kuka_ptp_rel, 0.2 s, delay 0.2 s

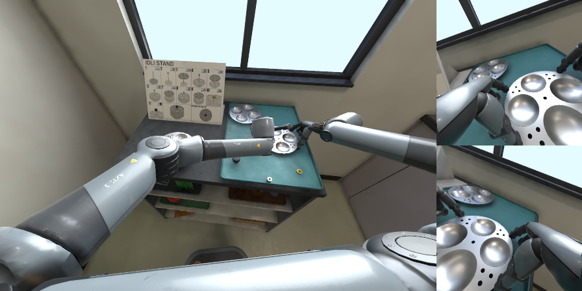R joints 32 91 -57 101 81 -25 39, 579 -430 18, 2 30 -95, 99 -15 -3, 64, tips 15 -8 123, 29 101 125, 6 44 74, -13 41 66. L joints 75 -2 -85 60 36 -59 105, 590 -266 15, 0 -32 -95, -100 -6 2, 69, tips 13 13 121, 29 -102 124, 6 -44 73, -13 -40 65. Torso joints 655. Base. Head -5 50. Camera 126 -5 545, 64 -6 -77, -9 -100 0

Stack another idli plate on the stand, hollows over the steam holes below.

R: PTP_REL {A1 0.38, A2 0.92, A3 0.44, A4 0.80, A5 0.73, A6 -0.67, A7 -0.01}
R: GRIP(48.3)
L: PTP_REL {A1 1.70, A2 1.04, A3 -0.69, A4 1.68, A5 1.61, A6 -0.37, A7 0.85}
L: GRIP(52.0)
L: SET_middle({middle_x 0.0, middle_y 0.0, middle_z -0.9})
L: SET_ring({ring_x 0.0, ring_y -1.0, ring_z -0.9})
SET_torso({t1 -0.8})
SET_base({forward 0.0, left 0.0, turn_left -0.06})
